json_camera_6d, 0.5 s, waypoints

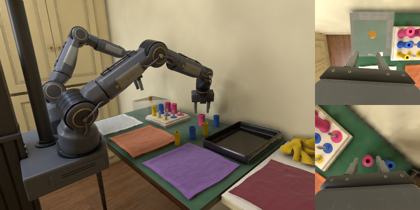R 242 30 1062, 9 81 58, 99 -3 -11, 53. L -122 -116 1329, 28 88 39, 53 19 -82, 53. Base. Camera 412, -7 -96 -27
{"right": {"position": [0.242, 0.030, 1.062], "rotation": [0.074, -0.584, 0.808, 0.993, -0.030, -0.113], "gripper": 0.053}, "left": {"position": [-0.122, -0.116, 1.329], "rotation": [0.796, -0.441, 0.415, 0.535, 0.190, -0.823], "gripper": 0.053}, "base": [0.000, 0.000, 0.000]}

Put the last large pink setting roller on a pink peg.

{"right": {"position": [0.244, 0.067, 1.073], "rotation": [0.075, -0.584, 0.808, 0.993, -0.031, -0.115], "gripper": 0.053}, "left": {"position": [-0.122, -0.116, 1.329], "rotation": [0.796, -0.441, 0.415, 0.535, 0.190, -0.823], "gripper": 0.053}, "base": [0.000, 0.000, 0.000]}
